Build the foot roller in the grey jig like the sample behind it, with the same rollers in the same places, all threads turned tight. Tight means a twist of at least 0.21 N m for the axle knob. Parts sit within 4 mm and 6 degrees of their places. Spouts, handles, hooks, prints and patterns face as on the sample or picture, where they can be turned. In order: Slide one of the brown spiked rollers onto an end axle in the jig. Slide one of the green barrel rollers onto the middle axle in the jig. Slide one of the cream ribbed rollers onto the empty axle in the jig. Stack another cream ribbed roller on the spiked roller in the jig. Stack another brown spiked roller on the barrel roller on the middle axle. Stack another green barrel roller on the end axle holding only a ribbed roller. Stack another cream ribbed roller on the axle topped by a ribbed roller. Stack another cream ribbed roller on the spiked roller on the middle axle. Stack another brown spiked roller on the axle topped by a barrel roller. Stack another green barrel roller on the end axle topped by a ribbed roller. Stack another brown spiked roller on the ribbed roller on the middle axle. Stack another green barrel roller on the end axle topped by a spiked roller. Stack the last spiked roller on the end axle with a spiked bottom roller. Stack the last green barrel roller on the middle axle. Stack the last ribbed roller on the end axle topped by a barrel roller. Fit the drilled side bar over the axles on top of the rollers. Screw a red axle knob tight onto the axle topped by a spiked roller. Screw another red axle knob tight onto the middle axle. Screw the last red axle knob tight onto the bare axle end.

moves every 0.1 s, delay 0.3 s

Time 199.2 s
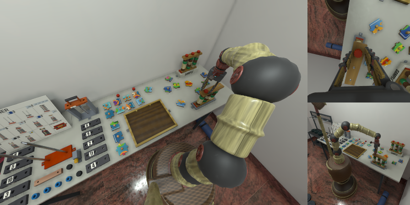C557 R601648381500600500423500564042e561541293 E491556

R500498499500443500500
R499498499500443500500
R498498499500444500500
R499498499500444501500
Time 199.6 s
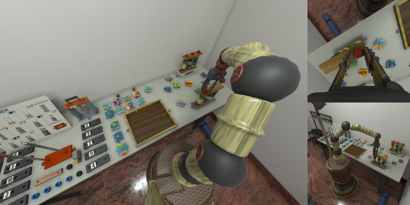C557 R601648381500600499401500489042e561541293 E491556

R499498499500443501500
R500498499500443500500
R499498499500444500500
R499498498500444500500
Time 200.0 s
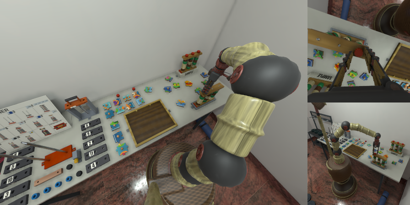C557 R601648382501600499440500420042e561540293 E491556

R499498498500444500482
R499498499500444500500
R499498499500447501500
R499498499500466500500
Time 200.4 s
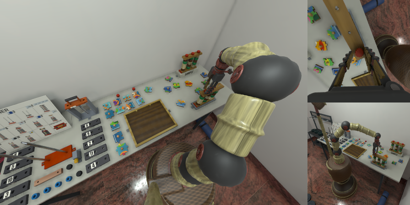C557 R601648382501600500517500401042e561540293 E491556

R500498499500487500500
hold
hold
hold
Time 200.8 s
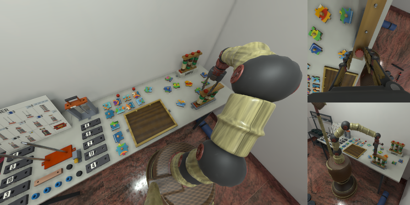C557 R601647382501600500576499435038e561540293 E491556

hold
R498499499500523500500
R498499499500545500490
R498499499500556499500
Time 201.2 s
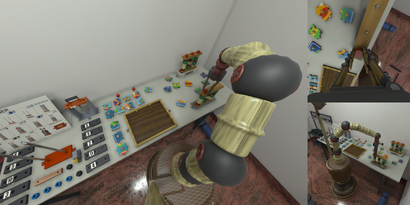C557 R601647382501600500577499436030e561540293 E491556

R499499499500557499500
R499499498500558500500
R499499498501557500500
R498499498500557499500
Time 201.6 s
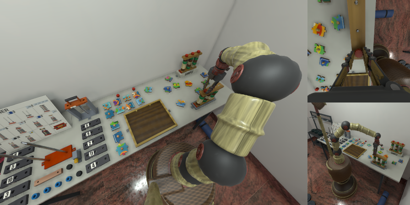C557 R601647382501600500536499407030e561540293 E491556

R498499499500557500500
R498499499500557500500
R498499499500557500500
R498499499500557500500
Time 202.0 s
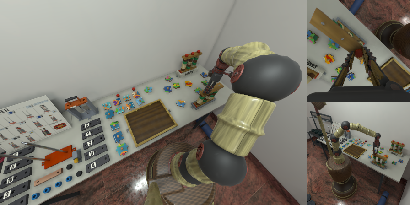C557 R601647382501600500456500410029e561540293 E491556

R498499499501557500500
R498499499501557500500
R498499499501557500500
R498499499500557500500
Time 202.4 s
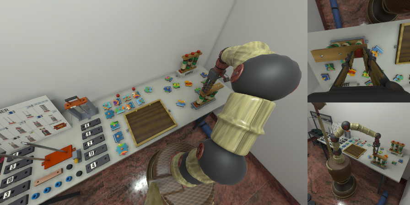C557 R601647382501600499404500471029e561540293 E491556

R498499499500557500500
R498499499501557500500
R499499499501557500500
R499499499501557500500
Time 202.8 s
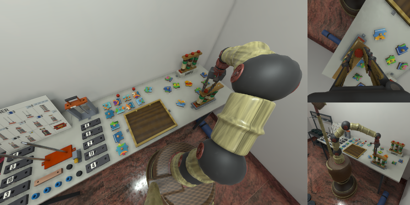C557 R601648382500600499413501550029e561540294 E491556

R499499499501557499500
R499499499500557499500
R499499499500557500500
R499499499501557500500
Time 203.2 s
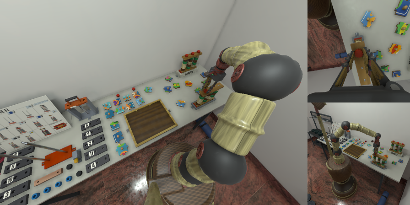C557 R601648382500600500478500597029e561540293 E491556

R499499499501557499500
R499499499500557499500
R499499499500557500513
R499499499500557499500
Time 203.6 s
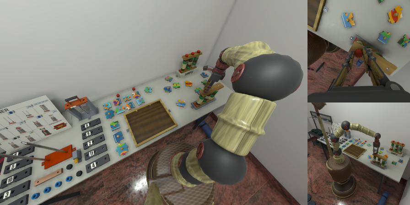C557 R601648382500600500556500583029e561540293 E491556

R499499499500553499500
R499499499500532500500
R499499499500506500500
R499498499500477500500
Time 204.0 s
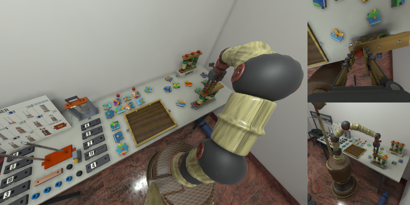C557 R601648382501600500599499515029e561540293 E491556

R499497500500456500500
R499497500500445501500
R499498499500443501500
R499498499500443501500
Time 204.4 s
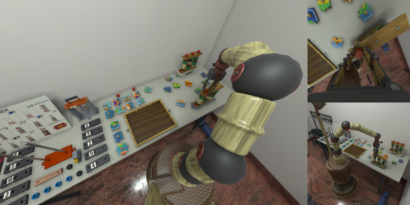C557 R601648381501600500600499500041e561540293 E491556

R499498499500444501500
R499498499500444501500
R499498499500443501500
R499498499500443501500
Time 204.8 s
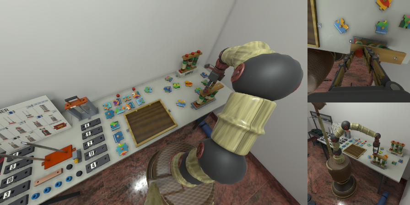C557 R601648382501600500569500572041e561539293 E491556

R499498499500443501500
R499498498500444501500
R499498498500444500500
R499498498500443500500
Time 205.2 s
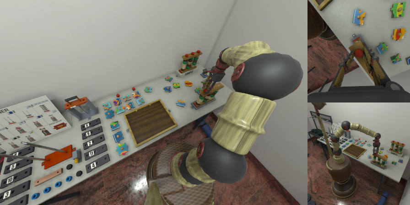C557 R601648382500600499495501600041e561539294 E491556

R499498499500443501500
R500498499500444501500
R500499499500444500500
R499498499500443500500
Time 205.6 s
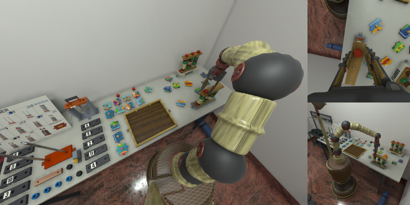C557 R601648381500600499424501565042e561539293 E491556

R499498499500443500500
R499498499500443500500
R499499499500444500500
R499498499500444501500
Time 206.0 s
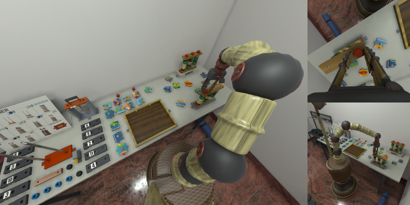C557 R601648381500600499401500489042e561539293 E491556

R500498499499443501500
R500498499500443500500
R499498499500444500500
R499498498500444500500
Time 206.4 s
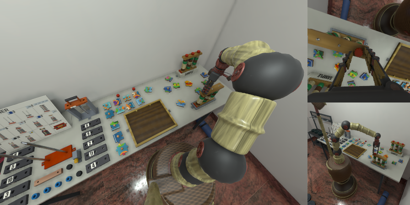C557 R601648382500600500440500420042e561539293 E491556

R499498499500443500482
R499498499500443501500
R499498499500447501500
R500498499500466500500
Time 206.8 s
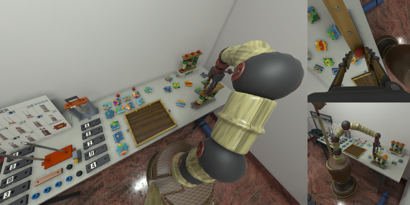C557 R601648382501600499517499401042e561539293 E491556

hold
R499498499500498500500
hold
hold
